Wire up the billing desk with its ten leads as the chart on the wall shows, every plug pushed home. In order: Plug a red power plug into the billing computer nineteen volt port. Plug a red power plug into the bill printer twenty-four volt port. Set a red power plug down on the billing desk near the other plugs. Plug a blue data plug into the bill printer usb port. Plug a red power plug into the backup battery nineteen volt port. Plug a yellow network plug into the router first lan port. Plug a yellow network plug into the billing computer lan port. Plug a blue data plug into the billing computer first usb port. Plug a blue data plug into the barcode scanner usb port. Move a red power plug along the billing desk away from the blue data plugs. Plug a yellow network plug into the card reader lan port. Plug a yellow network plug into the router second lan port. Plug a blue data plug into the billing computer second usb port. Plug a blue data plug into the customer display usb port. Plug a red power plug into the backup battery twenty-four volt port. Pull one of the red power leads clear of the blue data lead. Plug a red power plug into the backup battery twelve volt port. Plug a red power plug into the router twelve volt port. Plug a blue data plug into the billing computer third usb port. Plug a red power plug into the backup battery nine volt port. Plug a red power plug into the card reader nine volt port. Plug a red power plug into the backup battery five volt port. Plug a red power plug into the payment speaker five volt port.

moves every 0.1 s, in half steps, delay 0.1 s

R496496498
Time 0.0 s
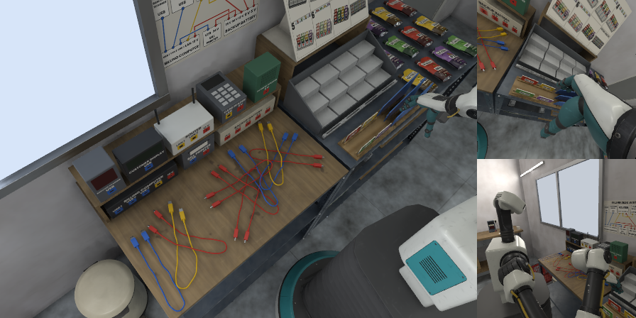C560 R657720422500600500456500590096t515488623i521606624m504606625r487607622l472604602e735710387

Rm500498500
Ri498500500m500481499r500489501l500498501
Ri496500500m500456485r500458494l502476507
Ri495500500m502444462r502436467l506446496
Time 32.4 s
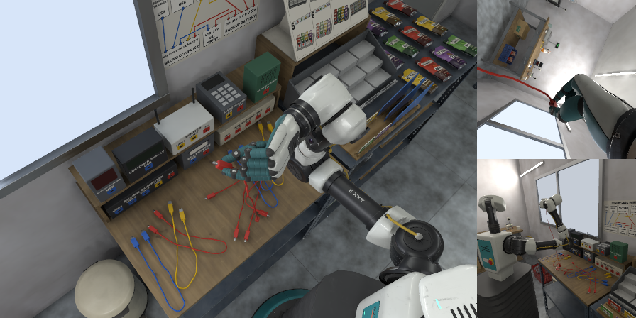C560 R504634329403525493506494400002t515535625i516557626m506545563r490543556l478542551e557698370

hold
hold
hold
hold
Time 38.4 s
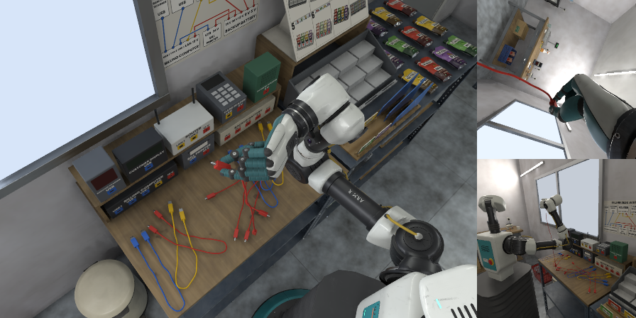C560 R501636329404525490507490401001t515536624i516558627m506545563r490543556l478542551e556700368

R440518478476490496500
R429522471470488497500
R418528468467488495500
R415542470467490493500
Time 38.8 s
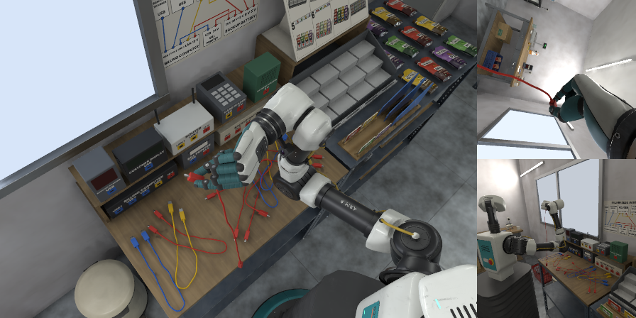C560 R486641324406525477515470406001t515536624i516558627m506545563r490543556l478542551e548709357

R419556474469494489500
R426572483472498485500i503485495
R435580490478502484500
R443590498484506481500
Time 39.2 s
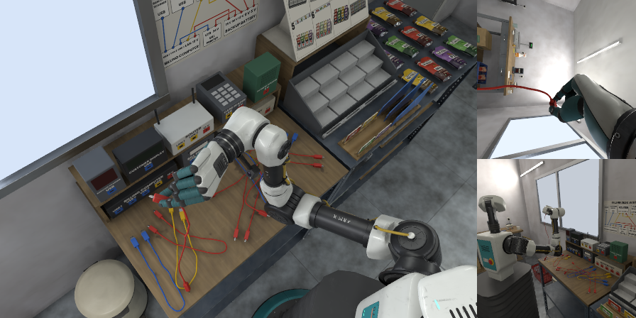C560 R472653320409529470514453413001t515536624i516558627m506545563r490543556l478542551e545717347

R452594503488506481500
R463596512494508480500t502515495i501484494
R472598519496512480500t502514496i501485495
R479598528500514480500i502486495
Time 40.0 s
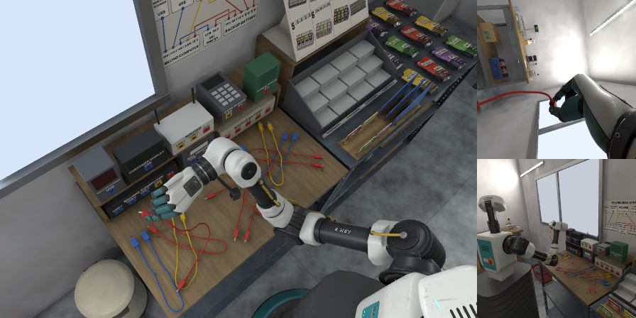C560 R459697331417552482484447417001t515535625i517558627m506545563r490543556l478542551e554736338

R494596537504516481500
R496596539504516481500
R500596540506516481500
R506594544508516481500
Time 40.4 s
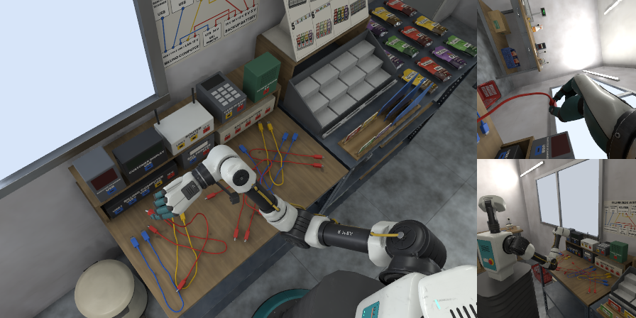C560 R458715339422562491470452418001t515535625i517558627m506545563r490543556l478542551e558741337

R513590547512518481500
R521582554514518483500
R530578559518518482500
R538572563521518484500
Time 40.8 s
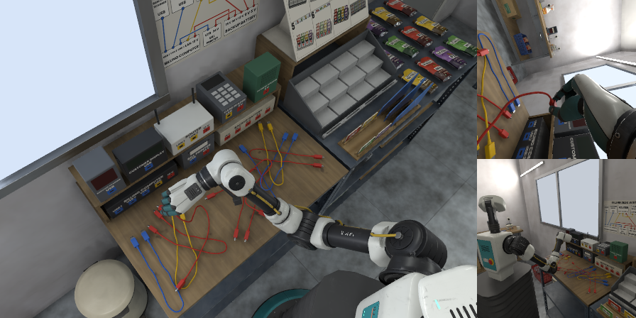C560 R462737352432573508453466419001t515535625i517558627m506545563r490543556l478542551e566746338

R541570564523518484500
R541568564522518482500
R537570565522518482500t503514495
R522572564521518486500t503515494i502484494
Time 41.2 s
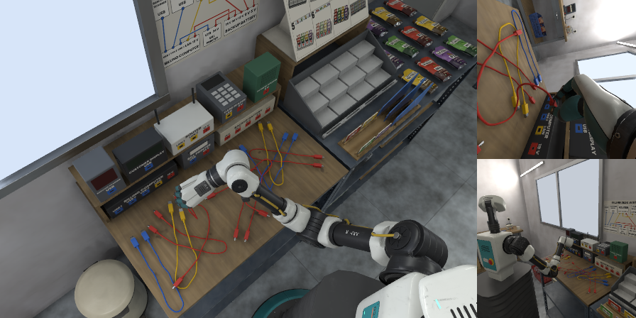C560 R469750365442577525441482421001t516536625i517558627m506545563r490543556l478542551e572748339

R508576562519520488500t503514495i502486495
R489568553515520492500t502515495i502484495
R476558545514518497500t502518494i502482493
R468538539514516503500t502520492i503479491
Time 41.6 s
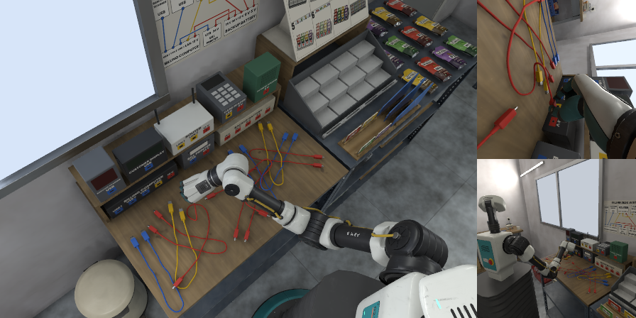C560 R469767379453577543430496429001t517536624i516558627m506545563r490543556l478542551e572749338

R467520535515514505500t502522491i504476490
R472506525511510505500t502525489i505474488
R481500516508506503500t502527488i503471486
R489498509t502524490i503474488
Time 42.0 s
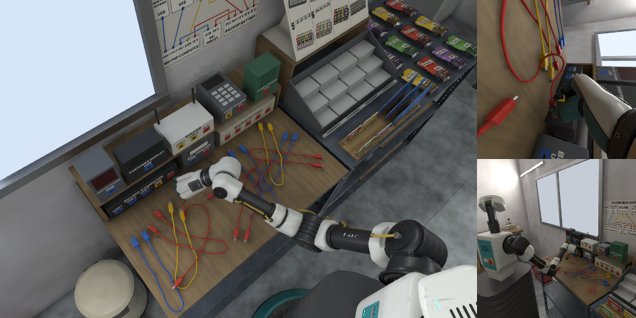C560 R464770385454573552425499434000t517536624i517558626m506545563r490543556l478542551e568748336

R492496505504502502500t502516494i503483493
R496494500502502502500t501513496i502486495
hold
hold
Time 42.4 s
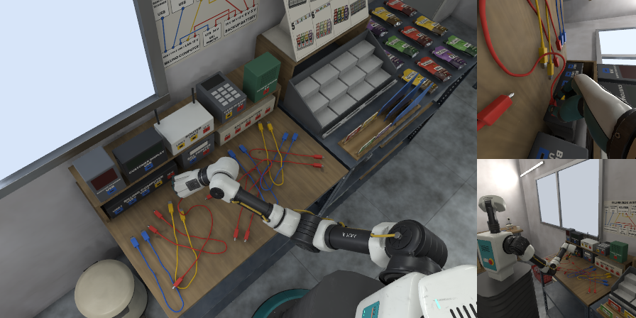C560 R462770387455571554424500435001t517536624i516558626m506545563r490543556l478542551e567747336

R502496498
hold
hold
R498496502502492502500
R496496504504484504500
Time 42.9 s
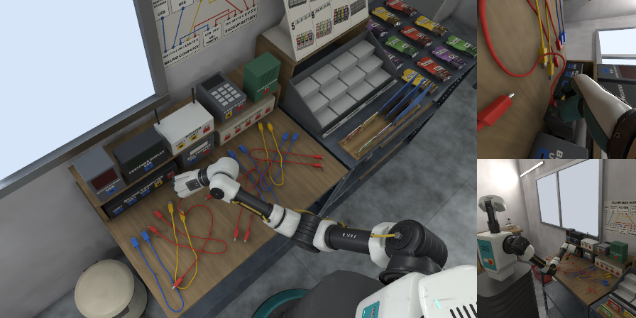C560 R462770387453571553425500434001t517536624i516558626m506545563r490543556l478542551e567747336

R497494506502482504500
R497496506502484502500
R495494507t500513495
R495496507
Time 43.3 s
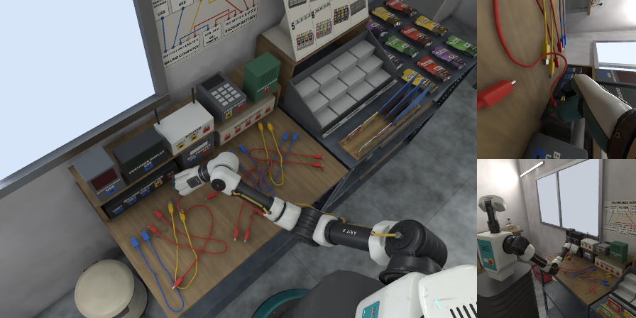C560 R461770389447569549432501426001t517536624i516558626m506545563r490543556l478542551e566745340

R495496507
R494496505
R496496502
hold
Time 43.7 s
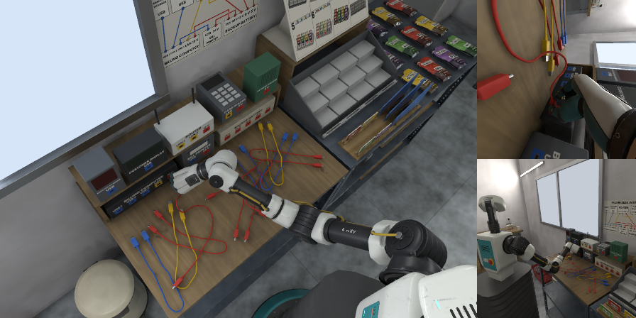C560 R460770390447569549432500426001t517536624i516558626m506545563r490543556l478542551e565744341

Rt499516495i503482494
Rt500518493i504480492
Rt500521492i504477491
Rt500523491i504475489
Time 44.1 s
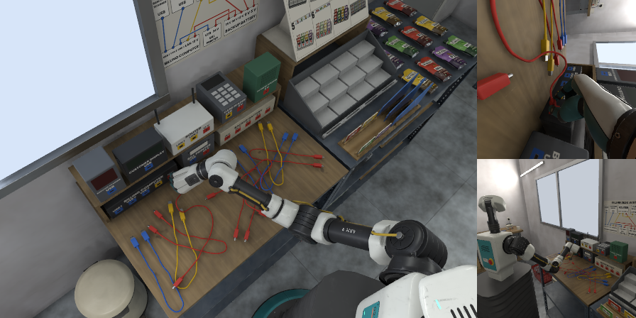C560 R460770390447569549432500426000t517536624i518558626m506545563r490543556l478542551e565743341

Rt500521492i501478490
Rt501523491i502475489
Rt502526489i503473487
Rt502527488i501472486
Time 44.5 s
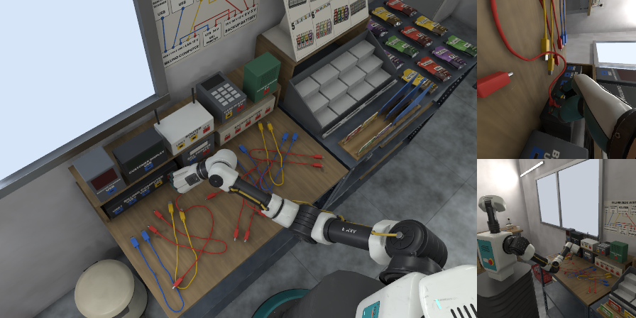C560 R460770390447569550432501427000t516536624i519557626m506545563r490543556l478542551e565743341

Rt503527488i504472487
hold
Rt503531485i506468484
R496496502500502500500t504534483i507465481
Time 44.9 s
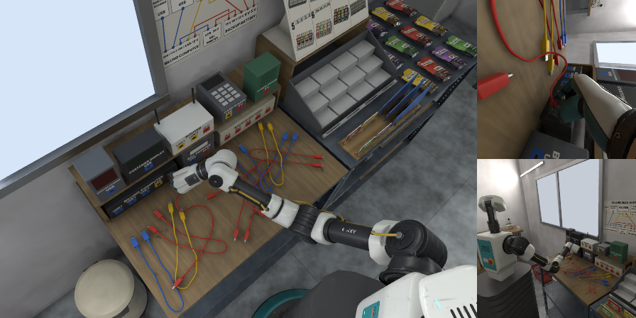C560 R460770390447569549432500427000t516537624i516558626m506545563r490543556l478542551e565743341

R493496509500506500500t504535482i507464479
R493496513
R495496515500502500500
R496496517
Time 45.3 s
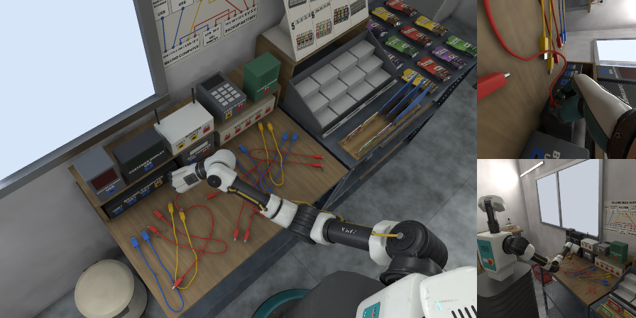C560 R459770391448570550431500428000t517537624i516558626m506545563r490543556l478542551e564742341

R496496517
R497496514
R499496514t503533483i507462479
hold
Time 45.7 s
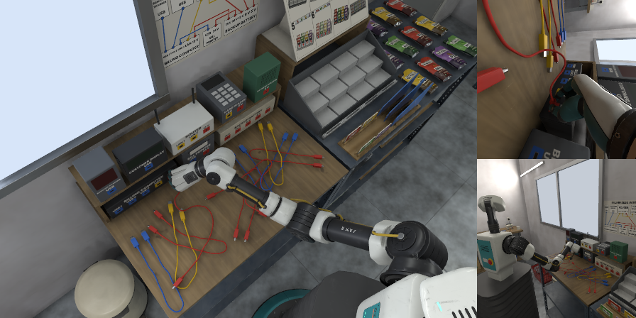C560 R458770392448570549431500428000t517538623i516559626m506545563r490543556l478542551e563741342

R497498510
R496498504
R496496498
R498496496
R501496494
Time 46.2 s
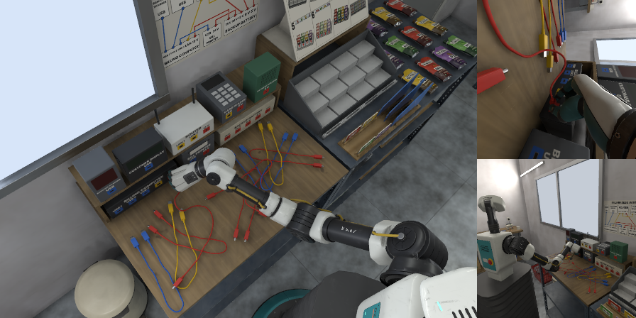C560 R458770392448570550431500428000t517538623i516559626m506545563r490543556l478542551e563742342

R501496494
hold
Rt503530486i507465481
Rt502528487i506466483
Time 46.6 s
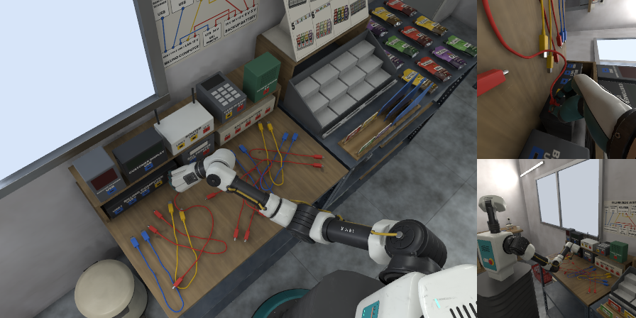C560 R458770391449569550430500428000t516537624i516558626m506545562r490543556l478542551e563742341

Rt501521491i505474488m500501499l500500499
Rt500515494i503480492
Rt500516494
Rm500500501l501500500
R502494496
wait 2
Rt501509497i502490497
Rt500501500i500501500
Rt500498500i500502500
Rt500496500i499504500
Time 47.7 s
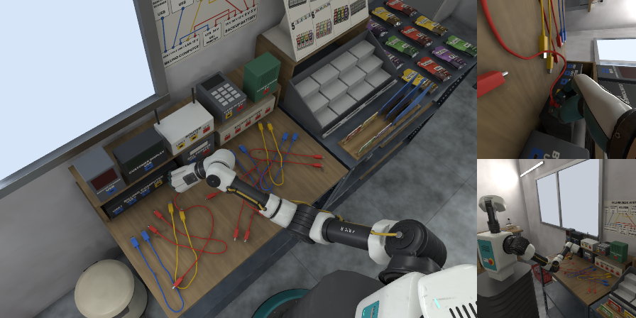C560 R458770391449569550430500428003t516534624i516559626m506546563r489543555l478542550e563742341

Rt500491500i499509499m500500502r500499502l500499501
Rt499491500m500497504r501496504l500499503
Rt500496500i500505499m500499504r500499505l501498506
Ri500501500m500499507r500499504l501499504
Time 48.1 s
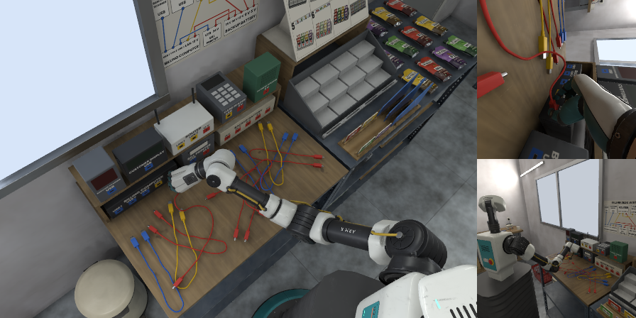C560 R458770391448569550430500428014t515527624i515566626m506545565r490542557l478541551e563742341

R507488493i500499500m500501505r500500506l501498504
R516470482t500501500l501498503
R527454471500504498500m500500502r500500504
R538446462496508496500m500500502r500500502l500500502
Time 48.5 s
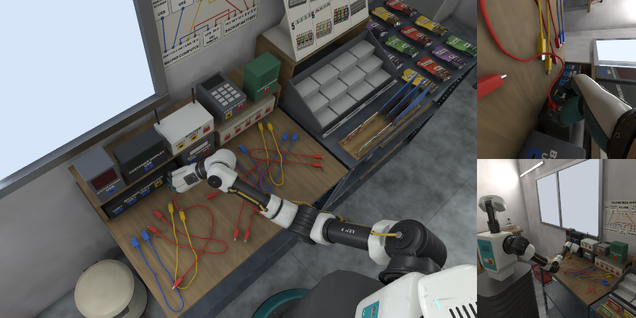C560 R460768390448569550430500428014t515527624i515567625m507544571r490540564l479539557e565744340

R541452464491516493500
R535464472487524489500m500500502
R526474481483530486500
R523482488480532484500l500500501
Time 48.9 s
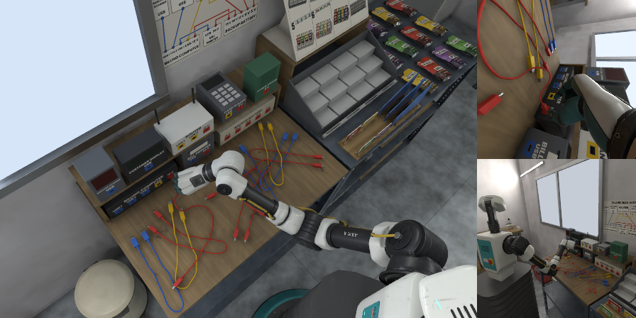C560 R468759383457574551423500436014t515527624i515567625m507544573r490540566l479539559e568748337

R519482490479532486500
R521484492479532488500
R521482492479532490500
R522486494479530490500
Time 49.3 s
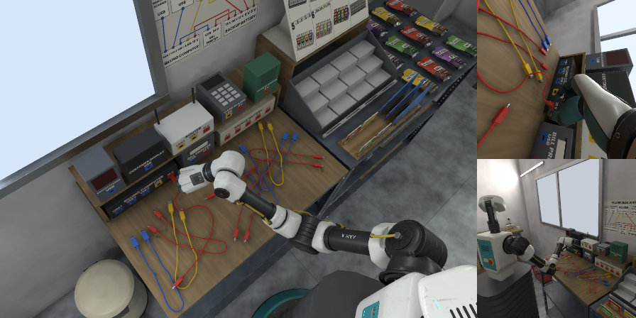C560 R473756381478586546410500457014t515527624i515567625m507544574r490540566l478539560e565747334

R522486494479530492500
R524488498477532492500
R524488498477532494500
R524488500478532496500
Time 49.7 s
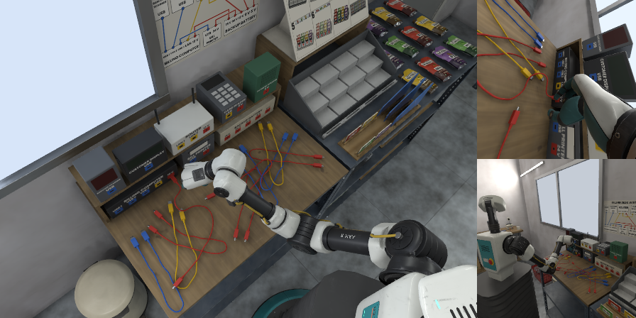C560 R478755380492593535402500478014t515527624i515567625m507544574r490540566l478539560e564746335

R524490500476532496500
R524492502476532498500
R524492502478530500500
R524494502476530500500
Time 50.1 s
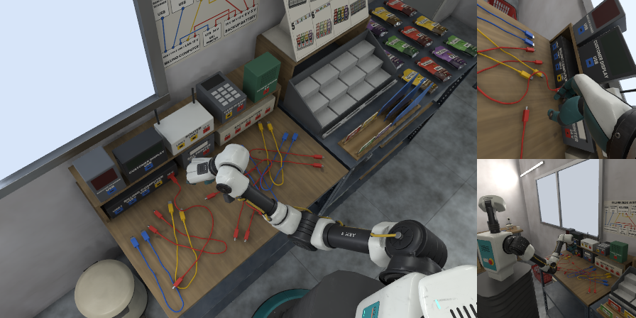C560 R483754381500598519400500500014t515527624i515567625m507544574r490540566l478539560e566746338

R524494502476530502500
R524496504476532502500
R522496504476532504500
R523496506478532506500
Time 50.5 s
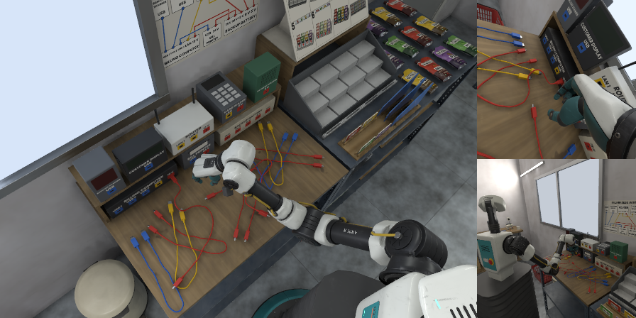C560 R488753381501600502403500522014t515527624i515567625m507544574r490540566l478539560e570746342

R522498504479530508500
R522500504479530510500
R520500504479532510500
R520504504479532510500
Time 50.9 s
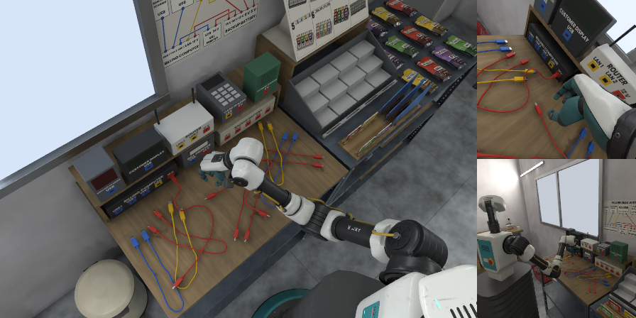C560 R492754382495599489409500540014t515527624i515567625m507544574r490540566l478539560e576747345

R519504504479532512500
R519504504481530514500
R516504502481530516500
R516508500481530516500
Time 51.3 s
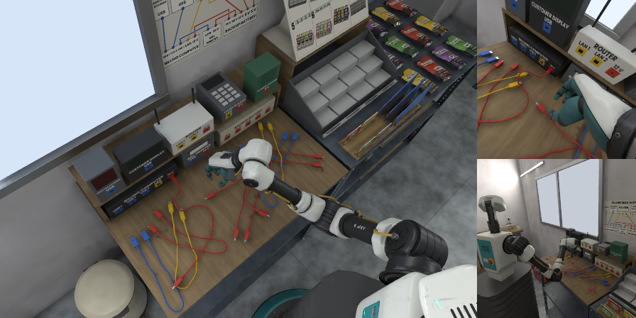C560 R495755383481595475422500562014t515527624i515567625m507544574r490540566l478539560e588749349

R514508501484532518500
R512510501486532517500
R512512501486530517500
R510514501488526517500
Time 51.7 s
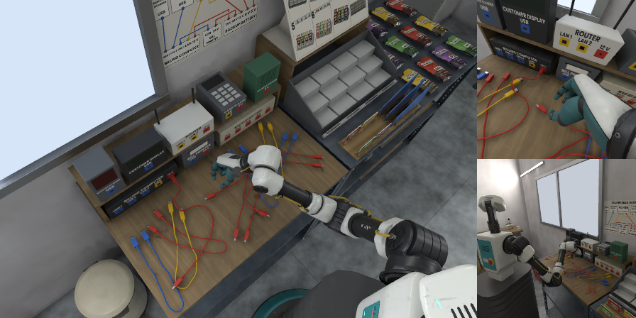C560 R497757383466589471435500576014t515527624i515567625m507544574r490540566l478539560e596751349

R510522499491522515500
R508530499493518511500
R506532497495512507500
R502530498
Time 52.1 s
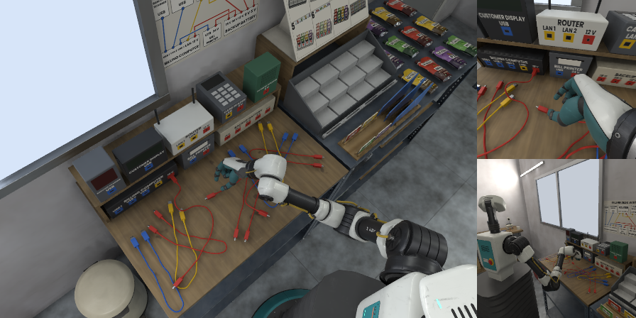C560 R498761384452583471448500586014t515527624i515567625m507544574r490540566l478539560e603754346

R500520498
R500512498
R502506498
hold
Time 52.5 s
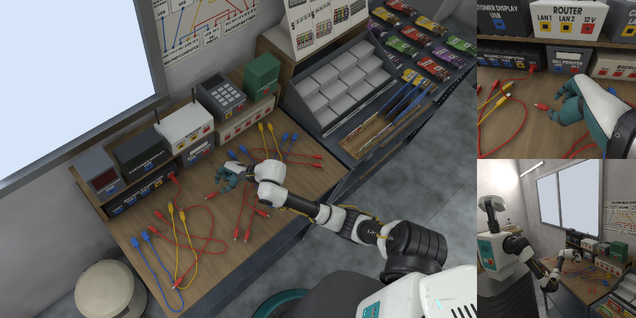C560 R499767384451582471450501587014t515527624i515567625m507544574r490540566l478539560e604755344

hold
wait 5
R498496498
hold
R500498498
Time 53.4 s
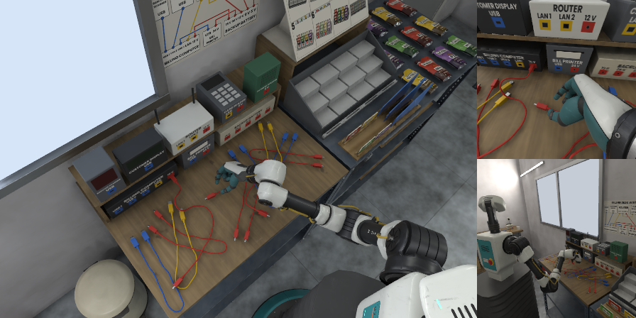C560 R498767384451582471450501587014t515527624i515567625m507544574r490540566l478539560e604755344

hold
hold
hold
R493500493
R485504487
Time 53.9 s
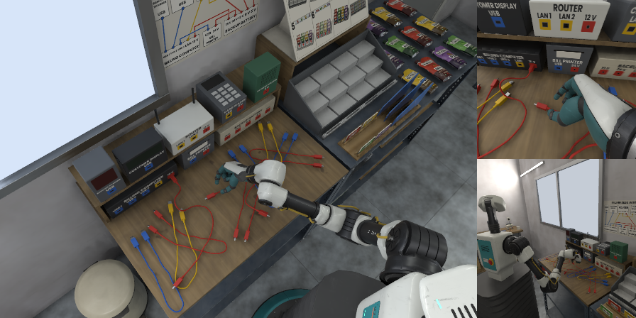C560 R499767384451582471450501587014t515527624i515567625m507544574r490540566l478539560e604755344

R476508482
R474512482502502502500
R478518484
R485522487
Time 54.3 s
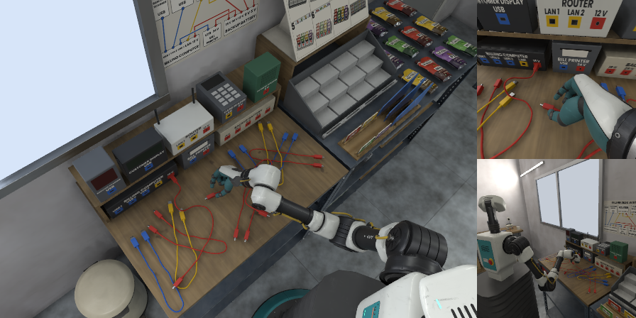C560 R493771381450582472451500587014t515527624i515567625m507544574r490540566l478539560e598758337

R491522493
R498520496
R500516498
R502510498
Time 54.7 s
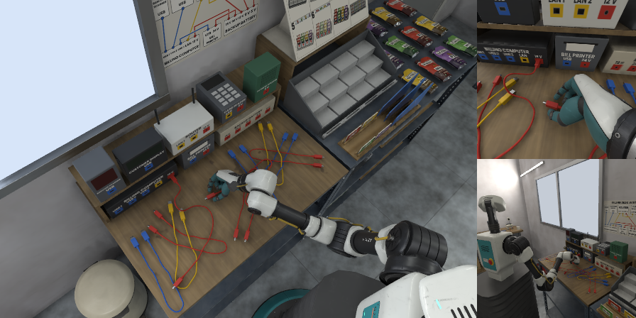C560 R492775380450582472451500587014t515527624i515567625m507544574r490540566l478539560e597758334

R502504498
hold
Rt499500500
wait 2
R500502498t499504500i500495500
R500498498
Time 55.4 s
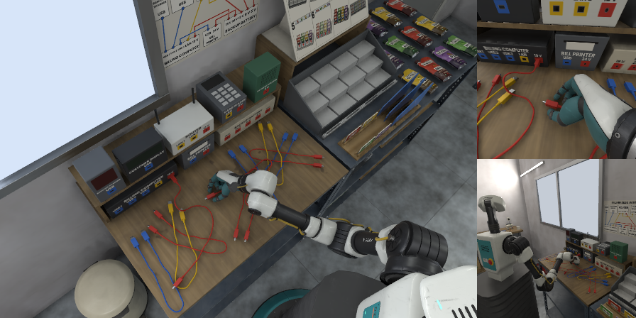C560 R492776380449582472451499587013t516527624i515567625m507544574r490540566l478539560e597759334

Ri500495500
Rt499504500i500494500
Rt499504500i500494500
Rt499504500i501494500
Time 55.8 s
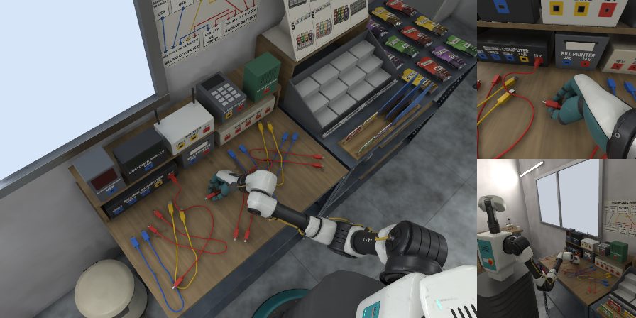C560 R492775380450582472451500587007t516531624i515562626m507544574r490540566l478539560e597759334

Rt499505500i501493500
Rt500504499i501494498
Rt501514495i503485494m500500498r500500498l501501498
Rt502524490i505477488m500500497r500500497
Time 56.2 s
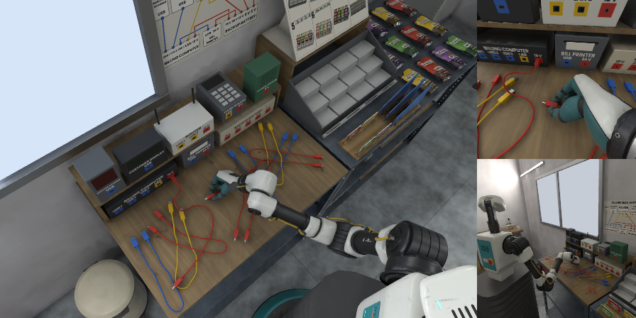C560 R492775380450582472451500587003t516533625i516557626m507544574r490540566l478539560e597759334

Rt502528488i505475487l501501497
Rt501520493i503482492m500500497r500500497l501500497
Rt500512496i502489496m500500497r500500497
R502488498502500500500m500500497r500500497l500500498
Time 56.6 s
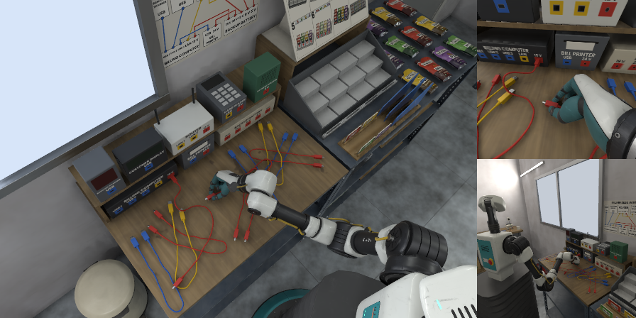C560 R492776380450582472451500587001t516534624i516556625m507544571r490540563l479540557e597759334

R502470496506502501500t500511496m500500497r500500497l500500498
R502446496510504503500m500500497l500500498
R502424496515506505500m500500497r500501497l500501498
R508406499517510506500
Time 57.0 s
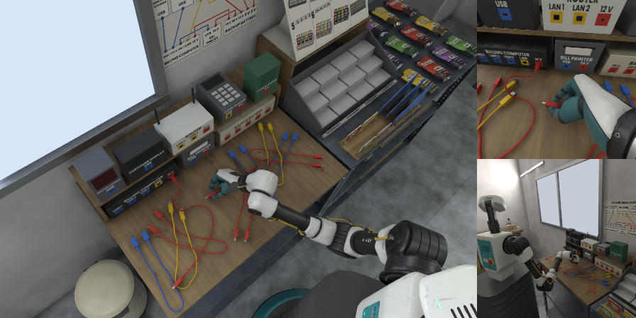C560 R492771380449582476452496588002t516534624i516556625m507544567r490540559l479540554e597759334

R516394502519514506500m500500497l500501498
R525388510521520506500t501513496i502487495r499501498
R529388513521524506500t502516495i503485494m500501498l500501499
R536390515521526506500t502519494i503482493r500501499l500501499
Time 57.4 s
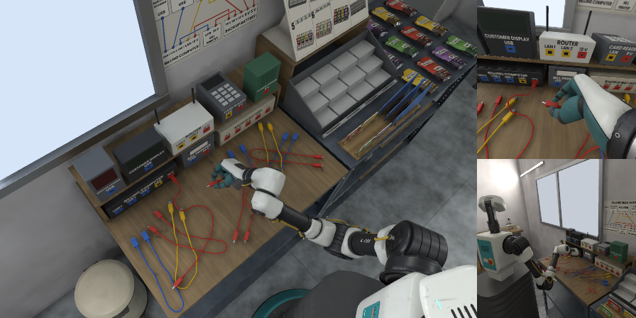C560 R496748382443582494464481591002t515534624i516556625m507544563r490541557l478541552e592758333

R538392514519526508500t503521492i504480491r500502499
R538392516517528510500t503523491i504477489
R538392518515530513500t503525490i505474488
R538392518514530515500i505475488
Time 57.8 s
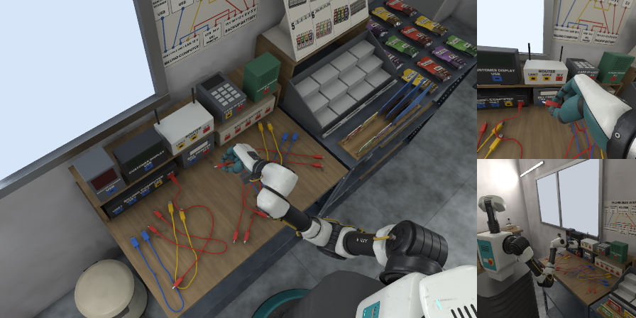C560 R503726387439577516483468593001t516534624i516556625m507545563r490543556l478542551e585756333

R538392516512530517500
R538392516512530519500
R538390516512530521500
R538394516512530519500
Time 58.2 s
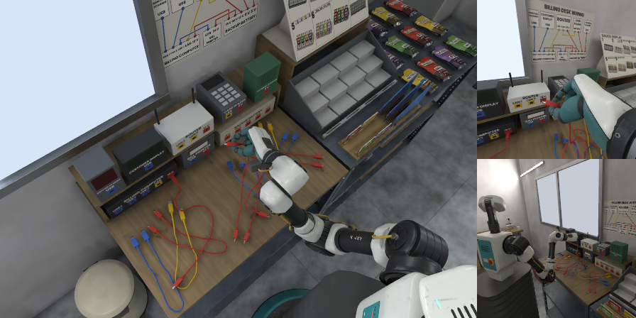C560 R510707391435569533504460592002t516534624i516556625m507545563r490543556l478542551e578753335

R538392518512528521500
R536394519512526521500
R538392518512526519500
R538392518512526519500
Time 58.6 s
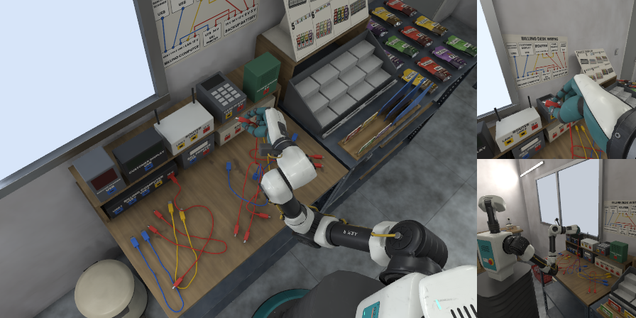C560 R517686396434556550528456585002t516534624i516556625m507545563r490543556l478542551e567745340

R538392516514524519500
R538394516514522517500
R538394514512522517500t503519493i503482492
R541394510510520519500t502511496i502489496
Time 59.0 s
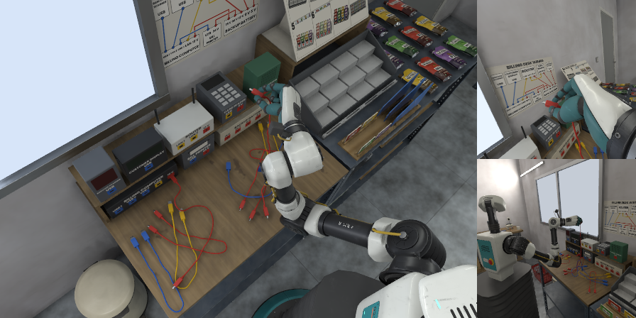C560 R525664401438543565547454575002t516534624i516556625m507545563r490543556l478542551e557733346

R546394501510520519500
R553400489508518521500
R560406472505514526500i502489496
R564420452501508530500
